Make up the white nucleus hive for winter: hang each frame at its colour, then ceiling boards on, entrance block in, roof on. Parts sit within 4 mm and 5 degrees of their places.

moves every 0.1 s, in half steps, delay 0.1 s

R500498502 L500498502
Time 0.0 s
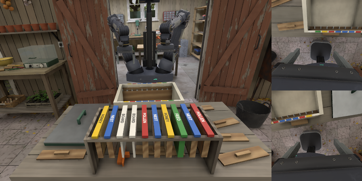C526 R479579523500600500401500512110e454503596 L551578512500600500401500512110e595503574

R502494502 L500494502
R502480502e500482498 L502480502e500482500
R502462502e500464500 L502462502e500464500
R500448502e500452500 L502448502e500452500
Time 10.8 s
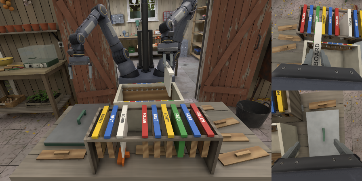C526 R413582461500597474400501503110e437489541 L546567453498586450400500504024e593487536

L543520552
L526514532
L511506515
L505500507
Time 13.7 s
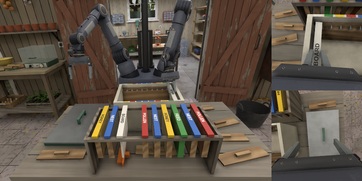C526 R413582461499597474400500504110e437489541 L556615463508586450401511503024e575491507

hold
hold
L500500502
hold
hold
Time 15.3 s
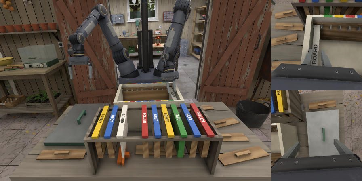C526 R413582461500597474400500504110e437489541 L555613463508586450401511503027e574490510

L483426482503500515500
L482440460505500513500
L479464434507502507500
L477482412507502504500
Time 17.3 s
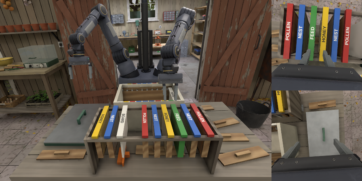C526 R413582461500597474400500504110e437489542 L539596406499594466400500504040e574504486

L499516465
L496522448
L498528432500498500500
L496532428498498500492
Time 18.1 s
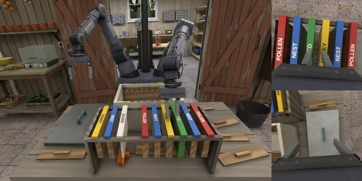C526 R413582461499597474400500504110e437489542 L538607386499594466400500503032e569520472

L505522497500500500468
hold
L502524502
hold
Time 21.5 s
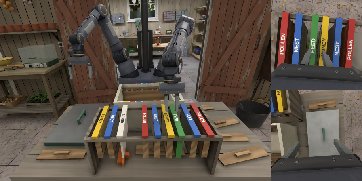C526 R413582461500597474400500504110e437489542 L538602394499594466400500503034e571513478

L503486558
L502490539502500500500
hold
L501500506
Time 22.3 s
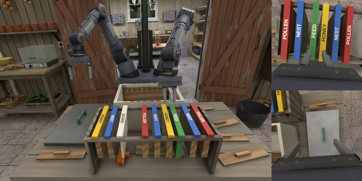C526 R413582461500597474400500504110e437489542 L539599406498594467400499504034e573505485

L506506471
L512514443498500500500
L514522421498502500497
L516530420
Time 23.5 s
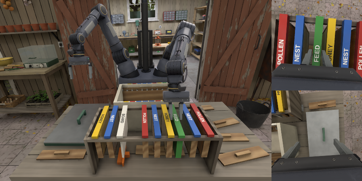C526 R413582461500597474400500504110e437489542 L542610386499594466400500504031e570522471

L502498502500500500500
hold
hold
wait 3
L502484502
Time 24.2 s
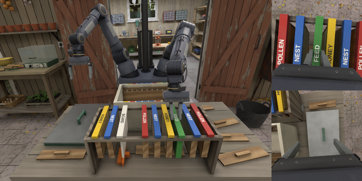C526 R413582461500597474400500504110e437489542 L542610386499594466400500504024e570521471

L502468502
L500436500
L500410502
L502390502
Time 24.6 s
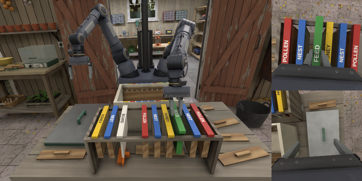C526 R413582461499597474400500504110e437489542 L542602385499594466400500504024e571519473

L502380502
L502384502
L501388506
L501410525
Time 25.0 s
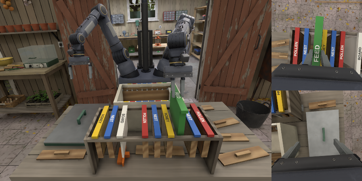C526 R413582461499597474400500504110e437489542 L542581386499594466400500504024e571513478

L505434546e521462539
L509464577
L510486600
L509498616
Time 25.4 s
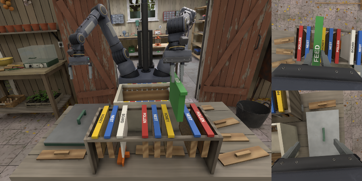C526 R413582461500597474400500504110e437489542 L543567394499594466400500504024e575505486

L511500618
L510502620
L510500620
L510500620
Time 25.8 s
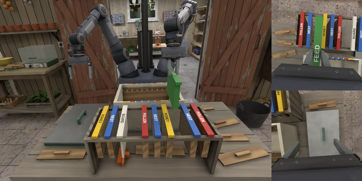C526 R413582461500597474400500504110e437489542 L544568418499594465400500504024e582493505

L511500618
L510502620500498500500
L509504616
L509512608
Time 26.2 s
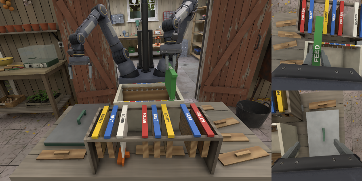C526 R413582461500597474400500504110e437489541 L546568445499594465400500503024e590488524

L508522600502500500500
L506522573
L503516544
L502506519
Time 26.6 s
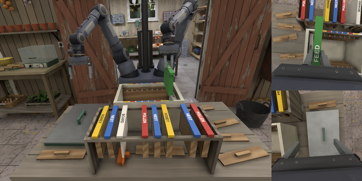C526 R413582461500597474400500504110e437489541 L548572463499594465400500503024e596488537

hold
hold
hold
L500510502
L499528504
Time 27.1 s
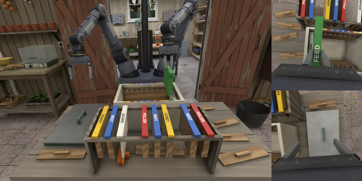C526 R413582461499597474400500504110e437489541 L548573464499594466400500503024e596488538

L499558504
L500582502498500500500
L502604502
L502612502
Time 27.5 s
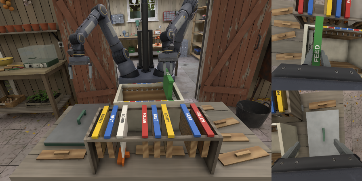C526 R413582461499597474400500504110e437489541 L547587464499594465400500503024e593487533

L502612502
L499606504
L499590506
L501564504
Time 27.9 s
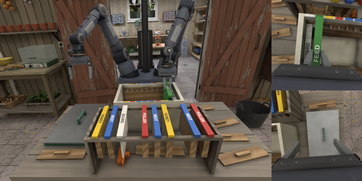C526 R413582461499597474400500504110e437489541 L547610464499594465400500504024e583489514

L501544504
L502534502
L504526503
L504518503
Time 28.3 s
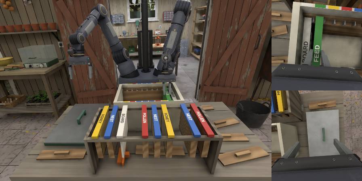C526 R413582461499597474400500504110e437489541 L547619464499594465400500503024e573492505

L504508503
hold
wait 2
L502500502500500500510
L502500502500500500503
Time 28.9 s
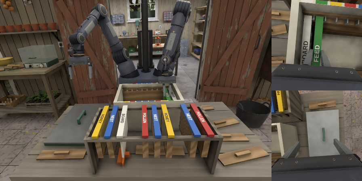C526 R413582461499597474400500504110e437489541 L548621464499594465400500503024e572494502

hold
hold
L504496501
hold
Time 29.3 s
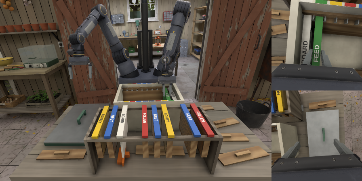C526 R413582461500597474400500504110e437489541 L548621464499594465400500503027e572494502

L500490500
L500482502
L502462500
L502438500
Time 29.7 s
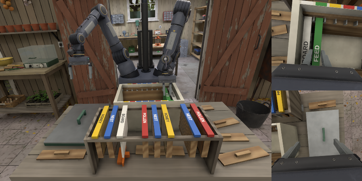C526 R413582461500597474400500504110e437489541 L548619464499594465400500503027e573493504

L499422494500500502513
L495418483
L490432461
L481456433
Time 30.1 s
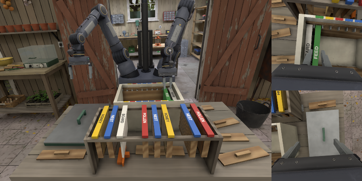C526 R413582461500597474400500504110e437489541 L548607463499594465400500503027e583489516

L477478412
L474488397
L474490397
L473492394500500500500
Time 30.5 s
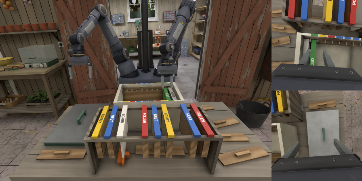C526 R413582461499597474400500504110e437489541 L543599445499594465400500503040e582491509

L473492394
L473492394
L474492397
L476492407
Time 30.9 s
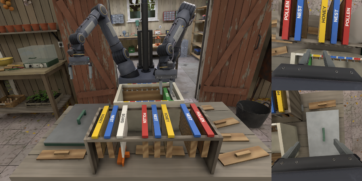C526 R413582461499597474400500504110e437489542 L537597423499594466400500503040e577498495

L482494427
L490494451
L493496474
hold
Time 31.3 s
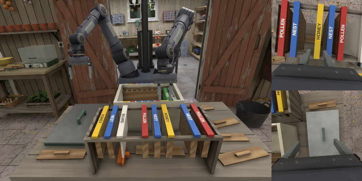C526 R413582461499597474400500504110e437489542 L533597408499594466400500503040e573505485

L500498500
hold
hold
L502504490
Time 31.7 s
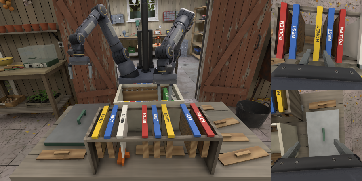C526 R413582461500597474400500504110e437489542 L532596406499594466400500503040e572506484

L501512474
L499524447
L499534426500500500492
L499542426
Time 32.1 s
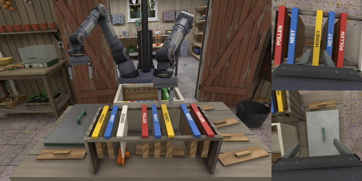C526 R413582461499597474400500504110e437489542 L532600398499594466400500503040e571510480

L500544441
L499538463e493550466
L502530482
L503516496
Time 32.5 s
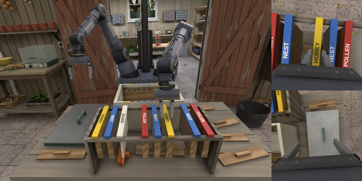C526 R413582461499597474400500504110e437489542 L532609387499594466400500503032e567522471

hold
hold
L500498502500500500468
hold
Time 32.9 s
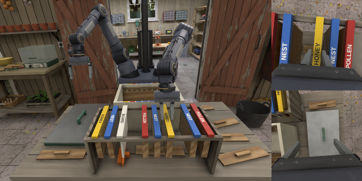C526 R413582461500597474400500504110e437489542 L532610386499594466400500503026e568524470

hold
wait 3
L502486502
L502468502
L502434502
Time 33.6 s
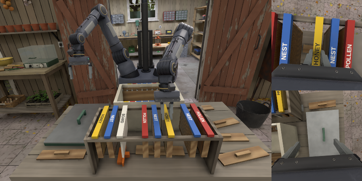C526 R413582461500597474400500504110e437489542 L532610386499594466400500503024e568524470

L502404502
L502382502
L500374502
L500374502
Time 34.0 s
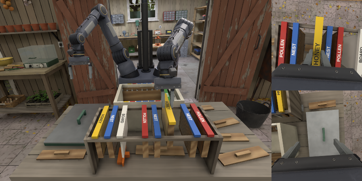C526 R413582461499597474400500504110e437489542 L532591387499594467400500503024e568518474

L501384506
L504408521
L505434544
L509462575
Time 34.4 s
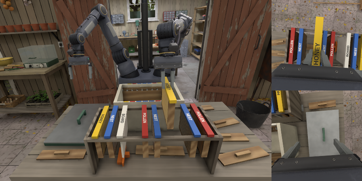C526 R413582461500597474400500504110e437489542 L532572388499594466400500503024e568512478

L510482600
L513494615
L513498619e546450577
L512498621
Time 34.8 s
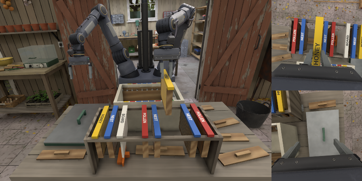C526 R413582461500597474400500504110e437489542 L533567406499594465400500503024e575500493

L511498618
L512498621
L512498621
L512498621
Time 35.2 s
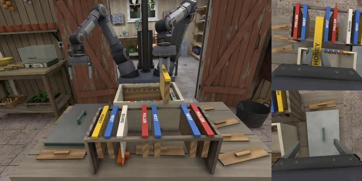C526 R413582461500597474400501504110e437489542 L536568433499594465400500503024e584491509

L509500616
L510510610
L509518596
L506518569
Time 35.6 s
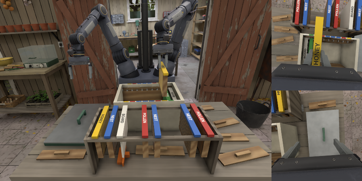C526 R413582461500597474400500504110e437489542 L538570456499594465400500503024e591488526

L503512544
L502504521
hold
hold
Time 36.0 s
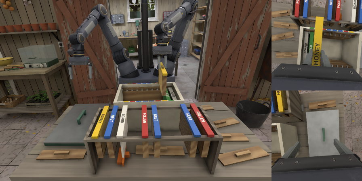C526 R413582461500597474400500504110e437489541 L538573464499594466400500503024e593488532

hold
L500508502
L498526500498500500500
L500556502
L500578502
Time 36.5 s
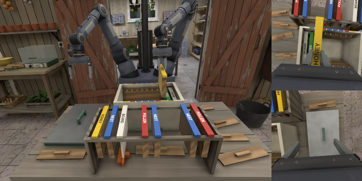C526 R413582461499597474400500504110e437489541 L538577464499594465400500503024e592488531

L501598504
L502606502500498500500
L501610504
L501604504
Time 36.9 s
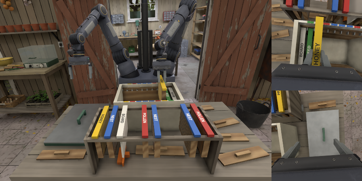C526 R413582461499597474400500504110e437489542 L538596463499593464400500503024e585488519

L503586507
L501564506
L501544506
L501532504
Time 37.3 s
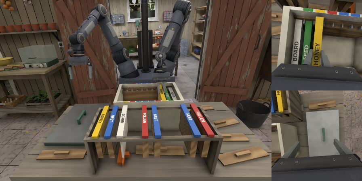C526 R413582461499597474400500504110e437489542 L538616464499594465400500503024e573492505

L505522503
L505516503
L504506503500500500500
L501500504
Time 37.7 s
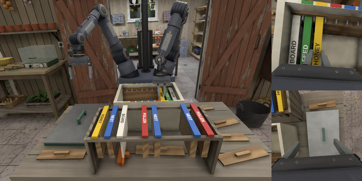C526 R413582461499597474400500504110e437489542 L538621464499594465400500503024e568495500

hold
hold
L502500502500500500510
L502500502500500500503
L502498502
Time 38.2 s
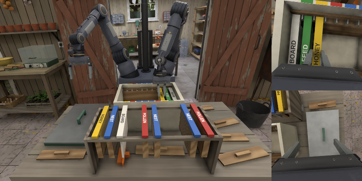C526 R413582461500597474400500504110e437489542 L538621464499594465400500503024e568495499

hold
hold
L502496500
L502492500
L502482502
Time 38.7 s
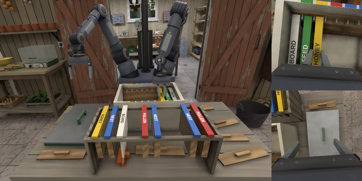C526 R413582461500597474400500504110e437489542 L538621464499594465400500503024e568495499

L502468502498500500500
L502442502
L504420499500500500512
L511414486
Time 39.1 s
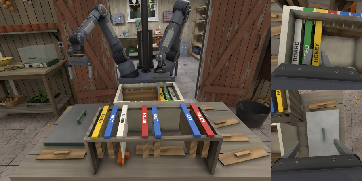C526 R413582461500597474400500504110e437489542 L538612464499594465400500503027e572492505

L521428466
L537452436
L548474414
L557488401
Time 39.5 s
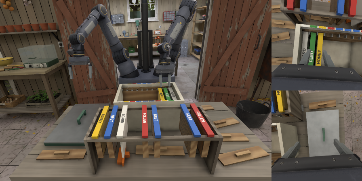C526 R413582461500597474400500504110e437489541 L544600454499594465400500503039e584490514

L558492397
L560492396
L558492397
L558492397
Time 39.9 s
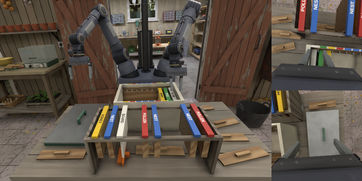C526 R413582461499597474400500504110e437489542 L555598433499594466400500503039e588494506

L558492395500500500500
L554492405
L548492414e520540451
L536494436
